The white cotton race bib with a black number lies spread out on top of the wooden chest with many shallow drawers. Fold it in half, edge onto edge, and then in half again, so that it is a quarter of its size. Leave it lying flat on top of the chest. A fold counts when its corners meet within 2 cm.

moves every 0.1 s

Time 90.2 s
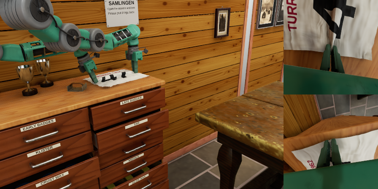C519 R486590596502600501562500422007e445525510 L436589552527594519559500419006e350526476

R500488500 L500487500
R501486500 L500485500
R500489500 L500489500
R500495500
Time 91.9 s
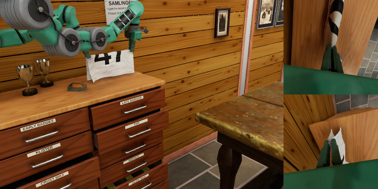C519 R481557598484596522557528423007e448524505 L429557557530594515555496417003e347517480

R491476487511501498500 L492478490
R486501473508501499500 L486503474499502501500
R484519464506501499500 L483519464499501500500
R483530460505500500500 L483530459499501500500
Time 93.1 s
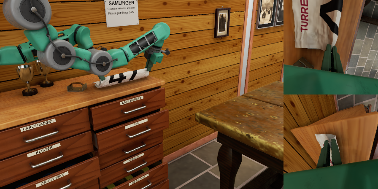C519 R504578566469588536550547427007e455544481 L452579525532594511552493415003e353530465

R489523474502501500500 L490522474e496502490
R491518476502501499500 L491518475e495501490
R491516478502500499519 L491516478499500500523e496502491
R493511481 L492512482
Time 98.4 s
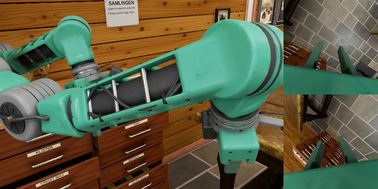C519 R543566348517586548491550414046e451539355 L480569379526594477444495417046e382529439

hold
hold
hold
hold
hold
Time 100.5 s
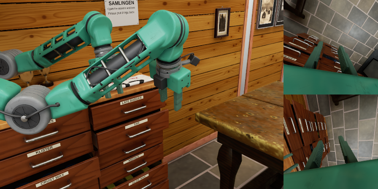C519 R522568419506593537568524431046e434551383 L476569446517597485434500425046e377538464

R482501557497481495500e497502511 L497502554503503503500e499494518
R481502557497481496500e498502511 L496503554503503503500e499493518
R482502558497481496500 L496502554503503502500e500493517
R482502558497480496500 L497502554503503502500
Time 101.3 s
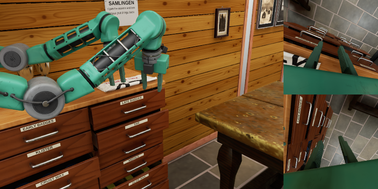C519 R509570462499595531595510472046e435549398 L474571486510599491428501431046e378534478

R481504558499480496500 L496503554503503502500
R482504557499480497500 L497503554503503502500
R482505556499481497500 L497504554503503503500
R482505557498480497500 L497505554503503503500
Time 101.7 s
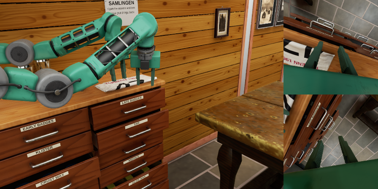C519 R502571483495596528600506497046e437546409 L473572506506600494425501434046e380531485

R481505557499480497500 L497505554502503502500
R481506558499480497500 L496506555502503502500
R481507556500481498500 L496506554502503502500
R482507556500480498500 L496507553503503502500
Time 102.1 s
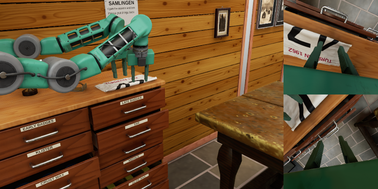C519 R495574505491597524597503523046e439539421 L472575527503600496423500437046e383527493

R482508556500480498500 L497507553503503502500
R482509557500480497500 L497508553503503502500
R483509554500482498500e504460536 L497509551503503502500e506491515
R485508549500483498500 L497509546502502502500e509480522
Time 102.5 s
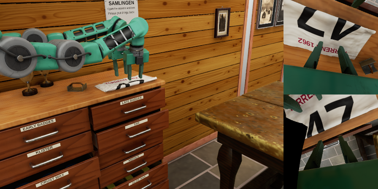C519 R489577526488597521588501547046e441528435 L471578546501600500420501440046e386521502

R489507537500487499500 L498507535501502502500
R492505525501491499500 L499504524501501501500
R497503513 L499502512
hold
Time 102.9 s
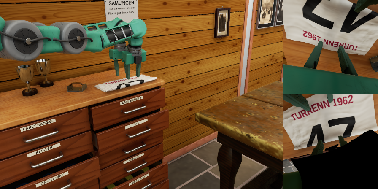C519 R486579534487597520583500556046e442515443 L471580554499600501419500441046e389516507

R500501500500500500500 L500500501
hold
hold
hold
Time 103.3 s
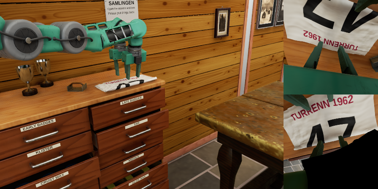C519 R486579534487597520583500556046e442515443 L471579555499600501419500441046e389516507

R502500498 L501501498500501500500 B500500501
R504500494500501500500 L504500494 B501501504
R507500490500502500500 L507500490500502500500 B503501509
R507501487500502500500 L509500488500502500500 B504502511
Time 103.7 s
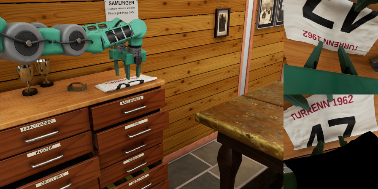C519 R486579534487597520583500556046e442517443 L471580554499600501419500441046e389516507

R507500488500502500500 L508500489500502500500 B503501511
R504500492 L505500492
L502500496
hold
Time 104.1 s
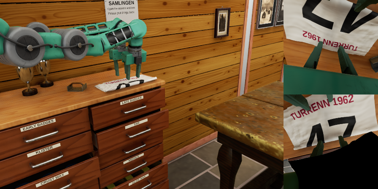C519 R486579534487597520583500556046e442520443 L471580554499600501419500441046e389515507

hold
hold
hold
R500504500 L501504500498500499500
R500508501 L502508500497500498500
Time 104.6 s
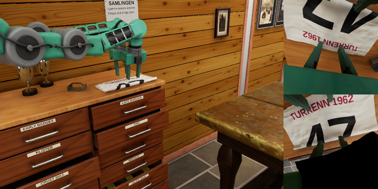C519 R486579534487597520583500556046e442520443 L471580554500600500419500441046e389515507

R500515501 L502515501496499497500
R500519501 L501519501496499497500
R500519500 L501519501496500498500
R500516500500500500460 L501515500498500498460
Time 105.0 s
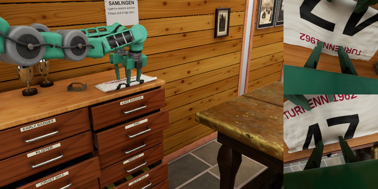C519 R486585534486597520583500556046e442521443 L471585554503600496420500440046e389517509

R500511501500500500460 L501511500499500499460
R500508501500500500490 L500510499500500500460
R500506500500500500490 L500506500
R500505500500500500490 L500506500500500500490
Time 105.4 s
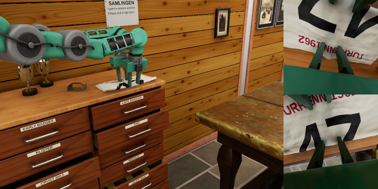C519 R486589535486597520583500556036e442521444 L472589554504600495420500440031e389517509

R500505500500500500490 L499505499500500500490
R499506500500500500490 L499505499500500500490
R498508499499500500490 L499505499500500500491
R498508499499500500490 L499507499500500500490
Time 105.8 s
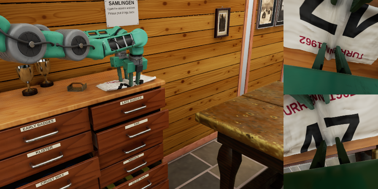C519 R487589535487597520583500556028e443521444 L472590555504600495420501440027e389518509

R497505498499500500490 L498506498499500501490
R498502498500500500490 L498503498499500501490
R498498498500500500492 L498498498500500500492
R499493499500500500494 L498493499500500500495
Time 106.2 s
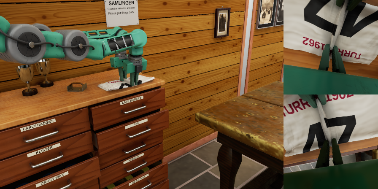C519 R486590535487597519583500556008e442521444 L472590554504600494420500440011e389517510

R500488500 L499489500500500500494
R500486501 L501485501500500500495
R500489500 L501489501500500500495
L500495499500500500500
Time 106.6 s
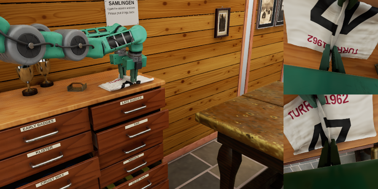C519 R486585535487597519583500556004e442521444 L472586554504600495420500440009e388517509

hold
hold
hold
hold
hold
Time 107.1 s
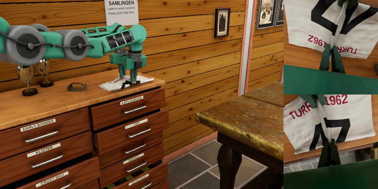C519 R486585535487597519583500556004e442521444 L472586554504600495420500440008e388517509

R501495501501499499500 L501495501501500498500
R504489503503499497500 L504489503503500496500
R511477508505500495500 L511478509506499494500
R519468514506500493500 L519469514507499493500
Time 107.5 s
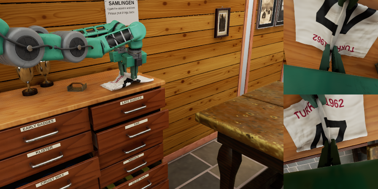C519 R488580536491597523582494557004e442522443 L474581556509600499420507440008e387519508

R528459520507500491500 L527459519509499491500
R531456522508500490500 L531456522509500490500
R530457520508501490500 L530456521510499490500
R529456519508501490500 L528456520510499490500
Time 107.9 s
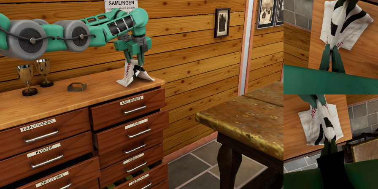C519 R499564544503594533581479555004e444514445 L485565564521597511423523441008e390512509

R529454520508500489500 L528454520510499489500
R527454519508500489500 L526454519510499489500
R518462513507500490500 L518463513509499490500
R507474505507501491500 L508474505508499491500
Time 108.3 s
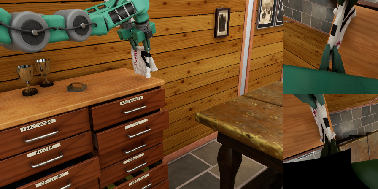C519 R508548551515589542577463552004e446506447 L493548570533591524428541444008e392507509

R491495494505500493500 L492496494506500494500
R477515485503500496500e482561483 L478514485504500496500e488531492
R469527478502500497500e477566478 L468527479503500497500
R465530476502500497500e484543485 L465530476503500497500e467568480
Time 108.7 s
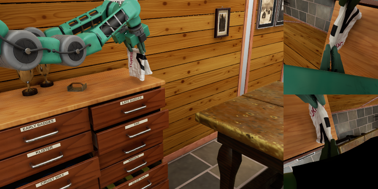C519 R500552545520586546575456550004e440525442 L486552565538588529430548447006e384520504

R465532475503500497500e471556471 L463534475503500497500e480555487
R465533475503500497500e482537480 L464534475503500497500e465564478
R466534475503501496500 L464534475503500496500
R465534476502500496500 L464536476503500496500
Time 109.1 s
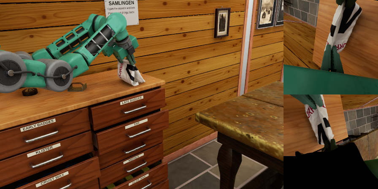C519 R487564536524584549573451548004e429542430 L473565555542585532432553449004e370545495

R467535477503500497500 L468533478503499497500
R470532479502500497500 L470532480503499498500
R473529481502500498500 L473529481502500498490
R474528481502500498500 L474527482502500498500
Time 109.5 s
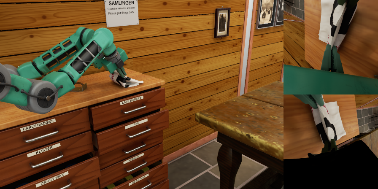C519 R476576528527582551571447547004e419554417 L462577548544582535434557450004e356557487

R477524483502500498500 L476524484502500498500
R478521484501500498500 L478521485502500498500
R479518486501500498500 L479518486502500498500
R481516487501500498522 L481516488501500498522
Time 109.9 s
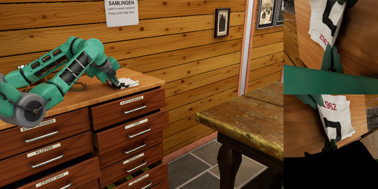C519 R468583522529580553570444545004e413561407 L454584542547580537436560452004e344563480

R484513488 L484512489
R487509490 L487509491
R492502494 L491502494
R496497497 L495498497
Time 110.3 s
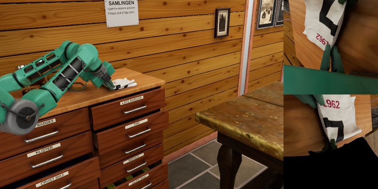C519 R463586518530579553569444545004e410563401 L449587538547580537436560452010e337565477

R498493498 L497493498
R497492498 L498491498
R497492497 L497492497
R497495497 L497495497
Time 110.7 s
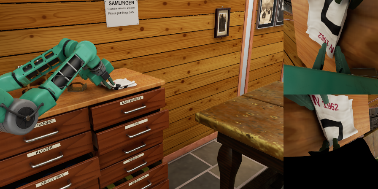C519 R462583518530579553569444545019e409563401 L448584538547580537436560452026e337564477

R497491498 L497491498
R497483498500500500540 L497482498500500500540
R497470498500500500540 L497470498500500500540
R499462498500500500540 L498462499500500500540
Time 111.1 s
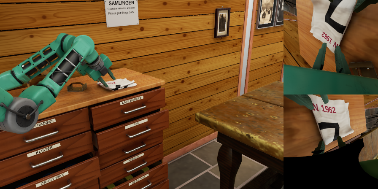C519 R461576517529579553569444545043e409562401 L447577537547580537436560452027e337564477

R500456499500500500540 L500456500500499500540
R502454500500500500540 L501453501500499500540
R502455499500500500540 L501454500500500501540
R502458499500500500539 L500457500500500501540
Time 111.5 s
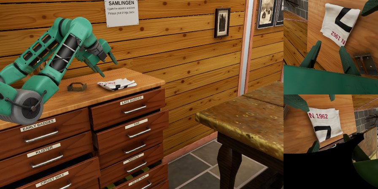C519 R462559516530579554569443545078e412558406 L447560537547580537436560451061e343560480

R501465499 L500465499500500500540
R501476499 L499476500500500500539
R500487499 L499487500
R500495499
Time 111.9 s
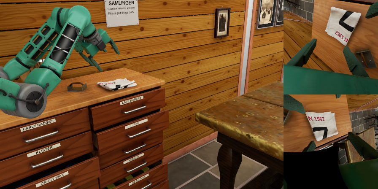C519 R462551516530579554569444545104e413555410 L447551537547580537436560451089e348557482

Re504508508 L500499500
Re504508507
Re502507507
hold
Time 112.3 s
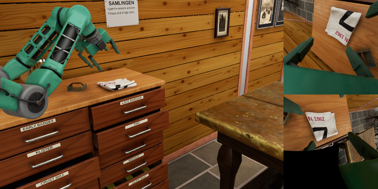C519 R462550516530579554569443545104e414556411 L447551537547580537436560451104e348556482

Re501503504
hold
hold
hold
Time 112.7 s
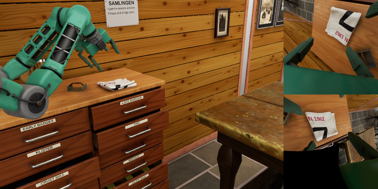C519 R462551516530579554569444545104e414556412 L447551537547580537436560451104e348556482

R501502501500503503460 L503502501498498500460
R503504502501506506460 L506505503496495499460
R508508505502511510460 L511510507491489499460
R511512506503515514500 L515515509487484499500
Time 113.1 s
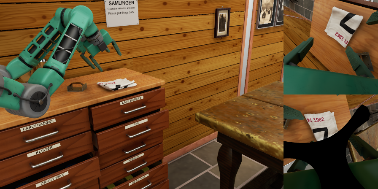C519 R464553517528581552578450537104e415556413 L449553538544582535442556441102e350556483

R513516508503519518500 L519518511485481499500
R514516509503521519460 L521519512484479498460
R515517508502522520460 L521520512484478499460
R515517508502523519460 L521520513484477499460
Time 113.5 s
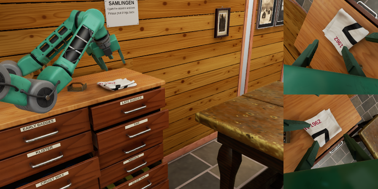C519 R469559520520586548595471512073e419554417 L457561543537588529462543418068e359552488

R515517508502523519460 L521519513485477500460
R514517509502523518464 L520519512485476500466
R514517509501523518500 L521519512486476501500
R515516508500523518500 L521519512487476501500
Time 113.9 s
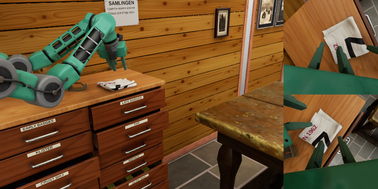C519 R474565524513589544598494483037e424552422 L465568547529593522490525404032e368547493

R515517508500524518500 L521520512487475502500
R515516508499524518500 L521520512487475502500
R514516508499524517500 L520519512488475503500
R514515508498524516500 L520518512489475503500
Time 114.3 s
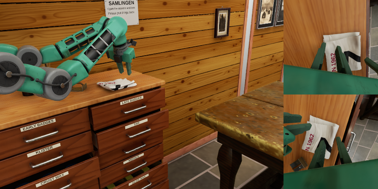C519 R480571527505592539587515453032e429548426 L472575552519597514522509403030e378539500

R513516508498523515500 L520517512490476503500
R512515507497522514500 L518517511491478503500
R510511506498517511500 L514512508494483503500
R507507504499511507500 L509508505496488502500
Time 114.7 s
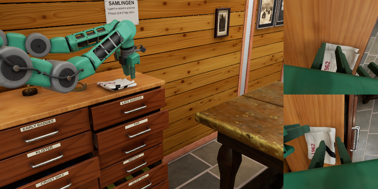C519 R484576529500594535568526432032e434543431 L479581556512599508546501411030e387527505

R503504501500505504500 L505504502
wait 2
R500500500
L500500500500500500500
R500501501 L500501500
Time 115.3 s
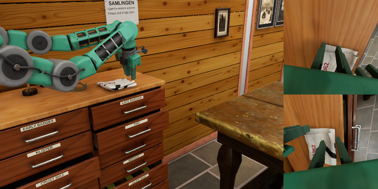C519 R484577530498593536566528430032e435542431 L479582556512599507549500413030e389524506

R500505502 L500504499
R499509503 L500508499
R499514504 L500512499
R499515505499500499500 L500514499
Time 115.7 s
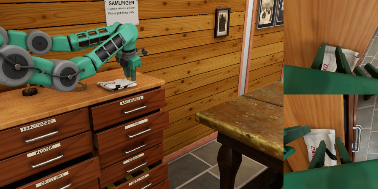C519 R484579530498594535566528430032e434543431 L479584556512599507549500413030e389524506

R500515505 L500513500
R500511504 L500510500
R500510503 L500508500
R500506502500500500468 L500506499
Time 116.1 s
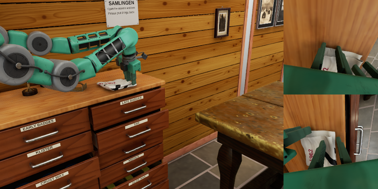C519 R484584532499594534566526430032e434543432 L479588556512599507549500413030e389525506

R500503502 L500504500
R500502501
R500503501
R500505500
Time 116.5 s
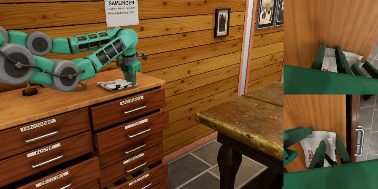C519 R484586533499594535566526430032e434543432 L479589556512599507549500413030e389525506

R500505501 L500501500
R500504501
hold
R500499500
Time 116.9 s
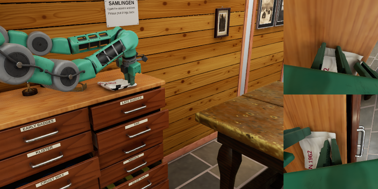C519 R484587533499594534566526430007e434543433 L479589556512599507549500413030e389525506

R500498500
R500496500
R500496500
R500495500
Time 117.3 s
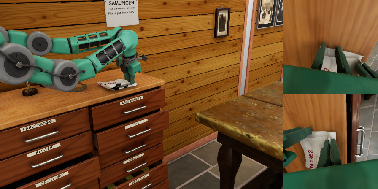C519 R484587533499594535566526430006e434543433 L479589556512599507549500413030e389525506

hold
hold
hold
R501501499501500500500
R502500500
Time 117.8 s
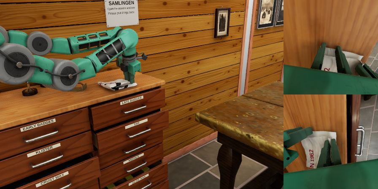C519 R484586533499594535566526430006e434543433 L479589556512599507549500413030e389525506

R504500500
R505499502
R506500502
R505500502
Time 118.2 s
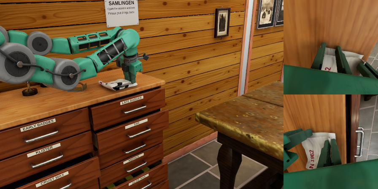C519 R486586533499594535566527430006e435542433 L479589556512599507549500413030e389525506

R504500501
R503500501
hold
hold
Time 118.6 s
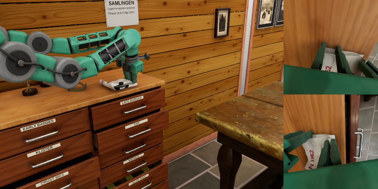C519 R487586534499594535566527430006e436541434 L479589556512599507549500413030e389525506

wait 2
R501500499500500501500
R502500499
R504500498
R504500498
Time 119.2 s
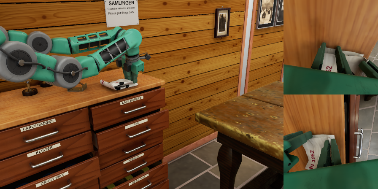C519 R488585534498593535566528430006e437540434 L479589556512599507549500413030e389525506

R504501498
hold
R501501499
hold
hold
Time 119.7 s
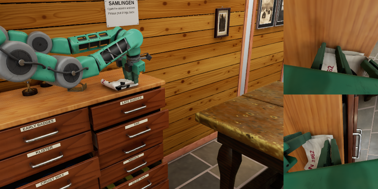C519 R489586533498594535566528430006e437540434 L479589556512599507549500413030e389525506

hold
L500500500
R500500500 L500498500500499500500
L500495500
L501491501
L503488502
